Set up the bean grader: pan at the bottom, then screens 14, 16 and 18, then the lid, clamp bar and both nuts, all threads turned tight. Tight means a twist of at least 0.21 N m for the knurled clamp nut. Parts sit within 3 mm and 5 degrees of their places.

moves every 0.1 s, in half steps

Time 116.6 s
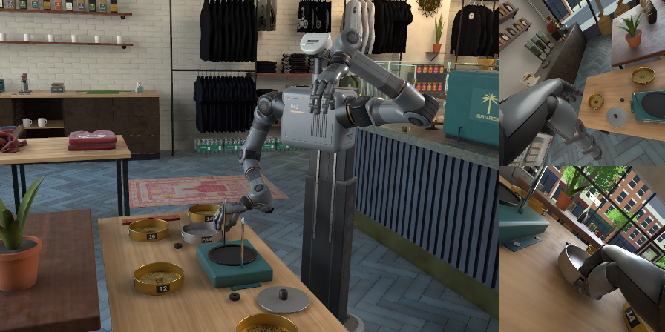C514 R481681721462592488414460470001t517537624i524556625m506553625r486558621e508625820 L562543626500600500558500582096t517513622i529394623m506393625r482393621e649549662

Rt502524492i499490496m500496497r500497499
Rt504535484i499484492m500493495r500496499
R500500500t505536481i498480490m500490494r500494498
hold
R500498500t504528487i499482492m500491495
R500496500t503523489i499485493m500493496
R500494500
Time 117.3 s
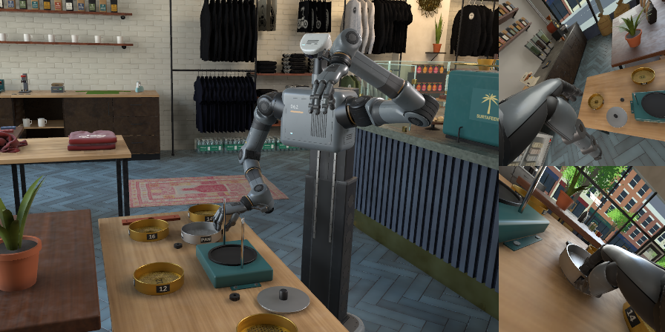C514 R481682721462592488413460469000t517542623i524557625m506553624r486558621e508625820 L562543626500600500558500582096t517513622i529394623m506393625r482393621e649549662

R500488500
R500480500e491498502
R500466500e490496504
R502450499
R500432497500500503500
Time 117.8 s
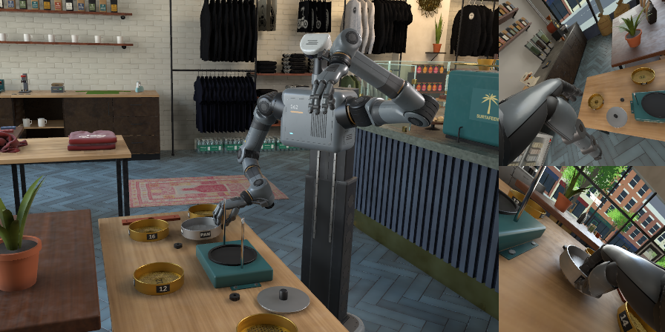C514 R481675721462592488413461470000t517542623i524557625m506553624r486558621e507624821 L562543626500600500558500582096t517513622i529394623m506393625r482393621e649549662

R499418493t504527487i499482492m500492496
R497406484501498502500t504530485i498480491m500491495e488498492
R495398476501496502500t505533482i498478489m500490494r501493497e482502479
R490398464500496503500e481506463
R489402454498494501500m500490495e482510449
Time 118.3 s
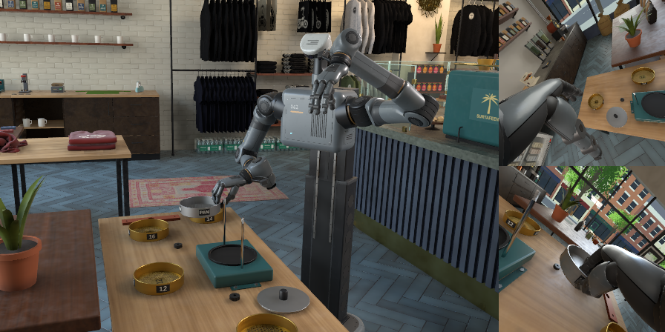C514 R479650715462592487414460468000t517542623i524557624m506553624r487557621e504625818 L562543627500600500558500582096t517513622i529394623m506393625r482393621e649549662

R487408440498492501500e479510433
R487416430500492503500e478510419
R486428420500490503500e475504410
R488438413498488501500e476498407
R491448404498486501500e477492406
